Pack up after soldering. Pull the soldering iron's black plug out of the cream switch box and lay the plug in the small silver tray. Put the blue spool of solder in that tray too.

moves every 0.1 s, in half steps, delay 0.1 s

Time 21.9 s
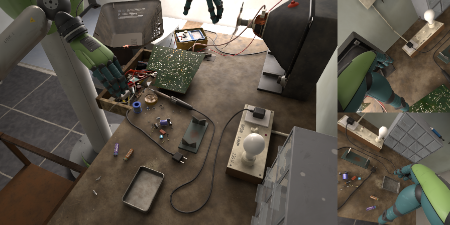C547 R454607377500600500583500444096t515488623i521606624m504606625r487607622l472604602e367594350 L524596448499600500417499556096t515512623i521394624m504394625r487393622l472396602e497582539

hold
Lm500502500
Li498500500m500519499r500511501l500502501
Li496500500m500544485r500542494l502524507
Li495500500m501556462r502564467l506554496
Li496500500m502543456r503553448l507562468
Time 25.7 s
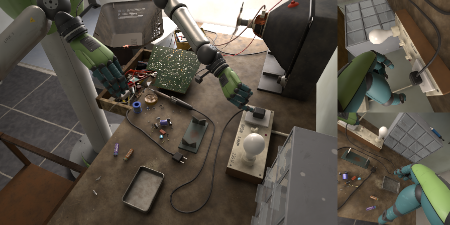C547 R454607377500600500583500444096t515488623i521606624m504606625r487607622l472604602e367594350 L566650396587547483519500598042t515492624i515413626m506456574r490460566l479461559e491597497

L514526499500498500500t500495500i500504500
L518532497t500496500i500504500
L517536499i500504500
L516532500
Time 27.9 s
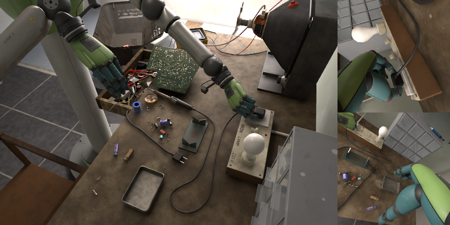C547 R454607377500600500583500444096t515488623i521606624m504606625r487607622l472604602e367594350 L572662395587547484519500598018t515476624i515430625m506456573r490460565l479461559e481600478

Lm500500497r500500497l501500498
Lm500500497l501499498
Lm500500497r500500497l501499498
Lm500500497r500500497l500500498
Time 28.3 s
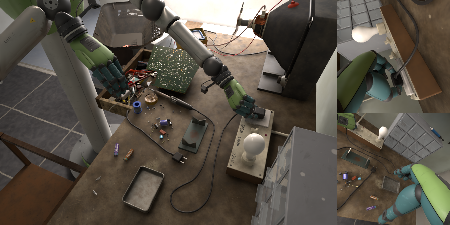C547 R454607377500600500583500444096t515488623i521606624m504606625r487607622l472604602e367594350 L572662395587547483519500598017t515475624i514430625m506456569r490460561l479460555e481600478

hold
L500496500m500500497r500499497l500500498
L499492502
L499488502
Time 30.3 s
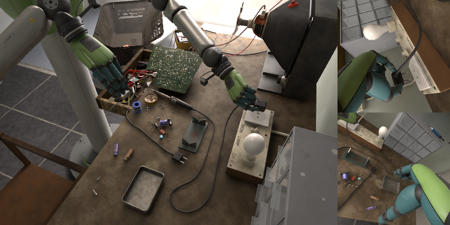C547 R454607377500600500583500444096t515488623i521606624m504606625r487607622l472604602e367594350 L570652396587547484519500598017t516474624i518429626m507455563r490457556l478458551e489597492

L463492516504500511500
L457492516508502518500
L453494521512502526500
L454498523514502530500
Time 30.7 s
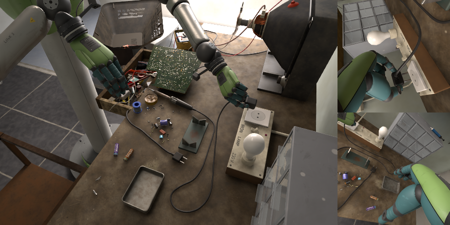C547 R454607377500600500583500444096t515488623i521606624m504606625r487607622l472604602e367594350 L562650399583554485519499598017t516474624i518429626m507455563r490457556l478458551e495591501

L451502524515502531500t505467487
L452506522515502531500e519412490
L453510521515502531500
L456514520514502530500e505438478
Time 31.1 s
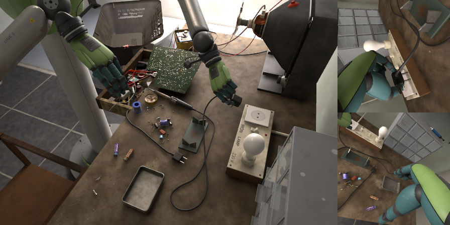C547 R454607377500600500583500444096t515488623i521606624m504606625r487607622l472604602e367594350 L550652405566574491522492597017t518474624i518429626m507455563r490457556l478458551e501570501

L457518519514502530500e502470489
L463526516514502530500
L470532511512500529500
L478536507512502526500
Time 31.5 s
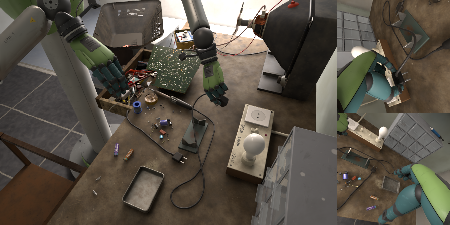C547 R454607377500600500583500444096t515488623i521606624m504606625r487607622l472604602e367594350 L541658409548588498526488596017t519474624i518429626m507455563r490457556l478458551e501569500

L485534505509502523500
L489532504506502518500
L494530500504500511500
L497526500503500505500
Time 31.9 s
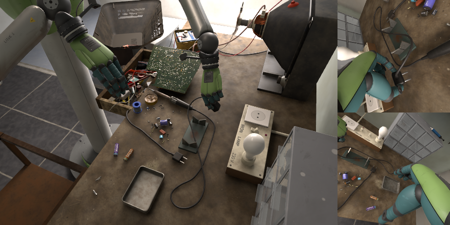C547 R454607377500600500583500444096t515488623i521606624m504606625r487607622l472604602e367594350 L537664410535594503529486595017t519474624i518429626m507455563r490457556l478458551e499576498

L499520502
L500516500
L500514500t501474491i501529490
Lt500491498i500510498
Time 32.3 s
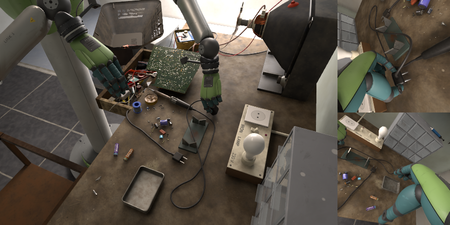C547 R454607377500600500583500444096t515488623i521606624m504606625r487607622l472604602e367594350 L537670410533594504529486595017t519474624i518429626m507455563r490457556l478458551e497581496

Lt500501500i501499500
Lt500501500i502499500
Lt500501500i501498500
Lt500502500i501498500
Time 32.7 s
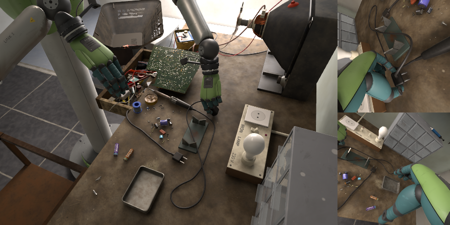C547 R454607377500600500583500444096t515488623i521606624m504606625r487607622l472604602e367594350 L536670410533594504529486595020t519477624i517427626m507455563r490457556l478458551e497581496

Lt500507500i502495500m500500502r500501501l500501501
Lt498513500i500488500m500501506r500500503l500500503
Lt497510500i498491500r500501504l500501504
Li497496500m500500506r500503505l501503504
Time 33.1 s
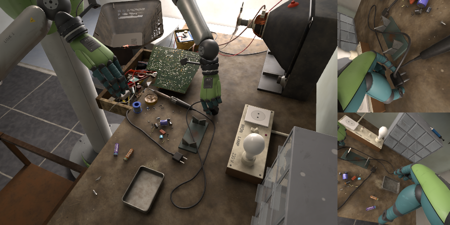C547 R454607377500600500583500444096t515488623i521606624m504606625r487607622l472604602e367594350 L536670410533594504529485595029t518482624i518422626m507456565r490458557l478459552e497581496

Lt498501500i498502500m500500506r500503504l501502505
Lr500502504
Lr500500502
Lr500500502l500500502
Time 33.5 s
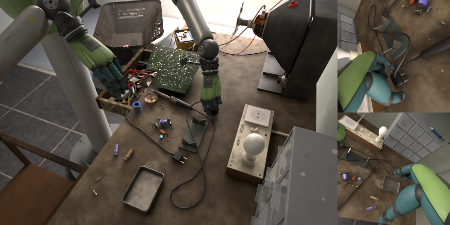C547 R454607377500600500583500444096t515488623i521606624m504606625r487607622l472604602e367594350 L536670410533594504529485595036t515488624i515418626m507456573r490461563l478461558e497581496

Lm500500501r500500502
hold
Ri499500500m500493500r500499500 Lr500499501
Ri497500500m500467494r500480501l501492504 Ll501500500
Ri495500500m501444473r501448487l503463506
Ri495500500m502448456r502436457l507439486
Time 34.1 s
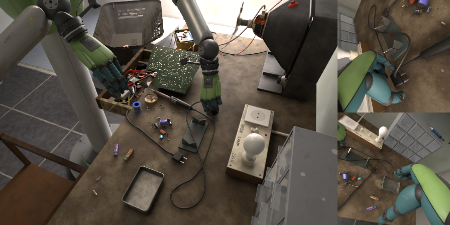C547 R454607377500600500583500444096t515488623i520606624m504596625r487602622l472603603e367594350 L536670410533594504529485595036t515488624i515419626m506456574r490460566l478461560e497581496

Rm501470459r502456447l507444457
Rm501491477r502484459l505471452
Rm501497493r501498485l501495470
Rm501499495r500500498l500501492
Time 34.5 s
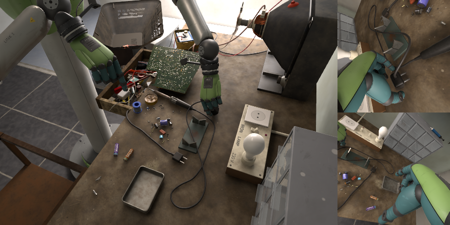C547 R454607377500600500583500444072t515488623i515605624m506544579r490540570l479538565e367594350 L536670410533594504529485595036t515488624i515419626m506456574r490460566l479461560e497581496

Rr500500498l500500498
Rr500500498
R502500501t500503501i500492502r500500497l500501498 Lt500503500i500497499
R512506505496494499500t500508502i500486502r500500498 L500490500t500505500i500495499
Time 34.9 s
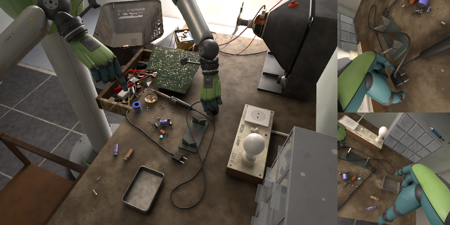C547 R454607377500600500583500444072t515488623i515605624m507543575r490540568l479538561e367594350 L536670410533594504529485595036t515488624i515419626m506456574r490460566l479461560e497581496

R523512507493488499500t500511501i500484501 L500478503i500495500
R535518512489482498500t500512501 L500468506e511468512
R544524514486478498500t500510500i500497500 L499460507t500501500
R555530518481472497500t500504500i500495500m500500499r500500499 L497450516
